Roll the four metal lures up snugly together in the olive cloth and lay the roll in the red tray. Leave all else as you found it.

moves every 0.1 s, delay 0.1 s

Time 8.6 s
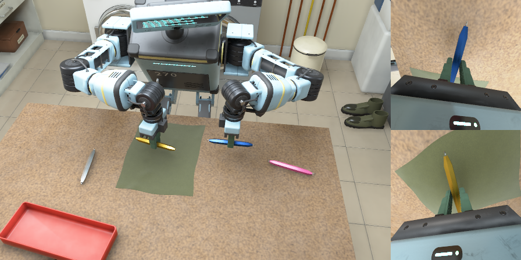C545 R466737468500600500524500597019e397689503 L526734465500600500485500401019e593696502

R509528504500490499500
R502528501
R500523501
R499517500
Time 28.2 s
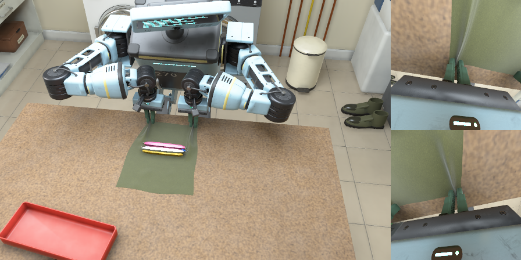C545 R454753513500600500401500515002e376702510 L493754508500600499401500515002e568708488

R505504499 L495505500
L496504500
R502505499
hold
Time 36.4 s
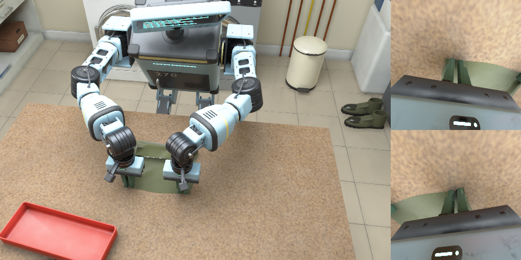C545 R443753435500600500401500515009e402696501 L485754429500600499401500514009e539695484

R507507498 L493507501501500500495
R506507498 L495507500
L495507500
R504506499
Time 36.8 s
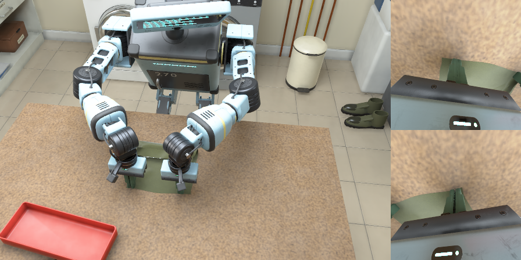C545 R444753435499600499401500515002e404696501 L483754429501600500401501514000e537695484

hold
hold
hold
L501496499500501501540
L504490499
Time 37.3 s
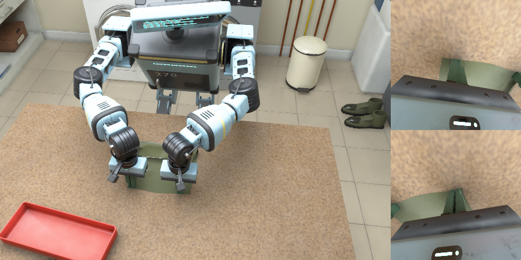C545 R445753435499600499401500515002e404696501 L483754429501600500401501514000e538695484

L510486498
L513487498
L510492498
L503498499
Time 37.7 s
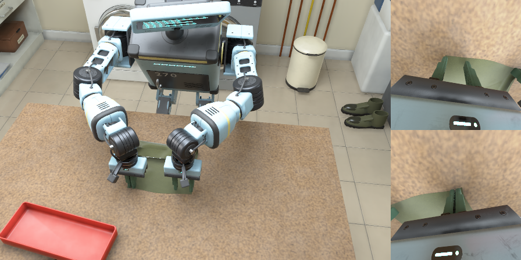C545 R445753435500600500401500515002e404696501 L487748429500600500401500515040e542692484

hold
hold
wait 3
L500502498
hold
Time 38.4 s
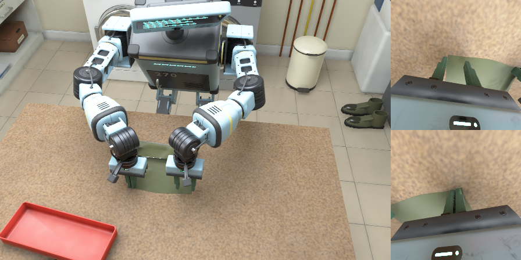C545 R445753435500600500401500515002e404696501 L488748428500600500401500515040e542692484

L500501499
hold
L500502500
L497508500
L494514500
L495516500
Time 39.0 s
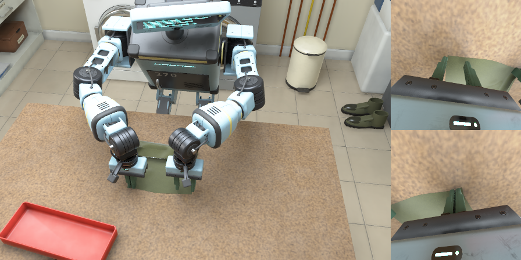C545 R445753435500600500401500515002e404696501 L487750429500600500401500515040e541694484

L499514499
L500511499
L501509499
hold
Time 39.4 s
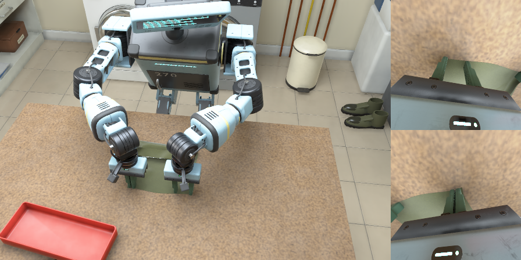C545 R445753435500600499401500515002e404696500 L486754429500600499401500515040e541696484

L501508499
hold
L500507499501500500492
L499507499
L496507500501500500490
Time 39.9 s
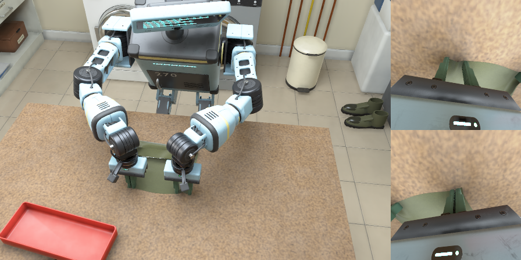C545 R445753435500600499401500515002e404696500 L486754429500600500401500515032e540696484

L495507500
L495507500500500500493
L494507501
L494507501501500500493
